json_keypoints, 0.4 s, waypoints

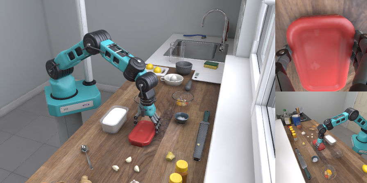R 555 297 21, 1 0 -100, 71 70 1, 92, tips 0 -53 123, 19 53 124, 0 53 124, -19 53 124. Camera 1345 -89 674, -81 35 -47, 40 92 -1
{"arm": {"points": [554.2, 297.0, 141.0, 515.4, 257.9, 20.7, 594.6, 336.6, 21.4], "thumb": [0.0, -53.3, 122.8], "index": [19.3, 52.8, 123.9], "middle": [0.0, 53.2, 123.8], "ring": [-19.3, 53.0, 123.7]}}

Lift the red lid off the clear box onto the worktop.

{"arm": {"points": [554.6, 296.8, 140.3, 515.0, 257.4, 20.0, 595.1, 337.0, 20.6], "thumb": [0.0, -56.4, 124.9], "index": [19.3, 75.3, 115.8], "middle": [0.0, 58.3, 124.8], "ring": [-19.3, 71.5, 118.6]}}
